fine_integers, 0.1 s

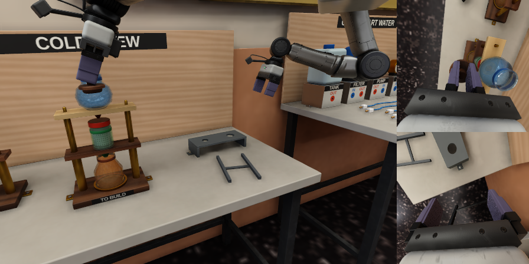R 253 -77 215, 26 22 -94, 62 -79 -1, 94. L 506 541 339, 24 30 -92, 78 -63 0, 16. Camera 68 888 386, 43 -84 -34, -90 -44 -3
25276,-7722,21485,-28146,-9681,-4910,9400,50599,54101,33891,-26361,-12545,-5347,1640

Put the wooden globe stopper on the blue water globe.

25297,-7731,21496,-28155,-9662,-4911,9400,53133,52059,37992,-26386,-12512,-5340,0
